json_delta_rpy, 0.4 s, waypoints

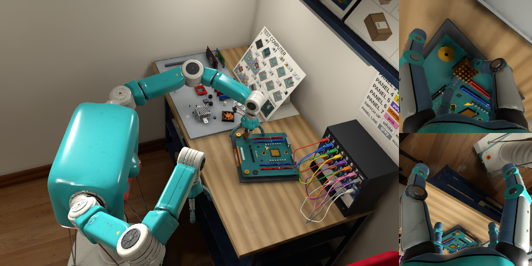R 367 -176 241, 0 -1 -100, -24 97 -1, 126, tips 0 -73 123, 72 0 123, 0 72 123, -72 0 123. L 607 323 49, 0 1 -100, -15 99 1, 22, tips 0 19 122, 75 0 122, 0 -17 122, -75 0 122. Base. Camera 381 -867 1326, 0 68 -73, 100 5 5

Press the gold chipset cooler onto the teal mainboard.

{"right": {"position": {"x": 0.0, "y": 0.0, "z": 0.1}, "ring": {"ring_x": 0.1, "ring_y": 0.0, "ring_z": 0.0}}, "left": {"position": {"x": 0.0, "y": 0.5, "z": 2.9}, "rotation": {"roll": -0.1, "pitch": 0.0, "yaw": 0.0}, "grip": 0.06, "thumb": {"thumb_x": 0.0, "thumb_y": -16.1, "thumb_z": -7.9}, "index": {"index_x": -0.3, "index_y": 0.0, "index_z": 0.1}, "middle": {"middle_x": 0.0, "middle_y": 22.0, "middle_z": -11.9}, "ring": {"ring_x": 0.3, "ring_y": 0.0, "ring_z": 0.2}}}
